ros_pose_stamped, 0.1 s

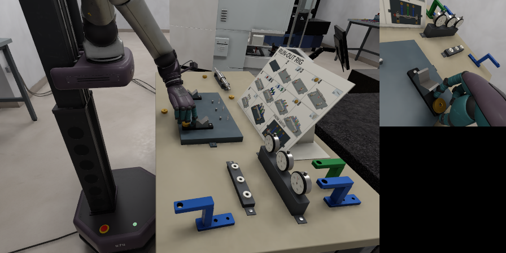R 321 -248 912, 2 1 -100, 38 -92 0, 10, tips 0 28 125, 30 63 126, 7 43 70, -10 41 63, -22 40 57. Base. Camera 197 -904 1331, 17 82 -55, 98 -18 4
pose: {position: {x: 0.3209, y: -0.2477, z: 0.9124}, orientation: {x: -0.981, y: -0.194, z: -0.010, w: 0.004}}
gripper: {position: 0.0099}
thumb: {thumb_x: 0.0000, thumb_y: 0.0285, thumb_z: 0.1247}
index: {index_x: 0.0305, index_y: 0.0635, index_z: 0.1259}
middle: {middle_x: 0.0066, middle_y: 0.0433, middle_z: 0.0703}
ring: {ring_x: -0.0097, ring_y: 0.0405, ring_z: 0.0628}
little: {little_x: -0.0216, little_y: 0.0400, little_z: 0.0573}
base: {forward: 0.0000, left: 0.0000, turn_left: 0.000}

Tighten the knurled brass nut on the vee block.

pose: {position: {x: 0.3208, y: -0.2474, z: 0.9123}, orientation: {x: -0.981, y: -0.194, z: -0.010, w: 0.004}}
gripper: {position: 0.0000}
thumb: {thumb_x: 0.0066, thumb_y: 0.0420, thumb_z: 0.1236}
index: {index_x: 0.0260, index_y: 0.0505, index_z: 0.1223}
middle: {middle_x: 0.0066, middle_y: 0.0433, middle_z: 0.0695}
ring: {ring_x: -0.0097, ring_y: 0.0405, ring_z: 0.0624}
little: {little_x: -0.0214, little_y: 0.0400, little_z: 0.0575}
base: {forward: -0.0001, left: 0.0000, turn_left: 0.000}
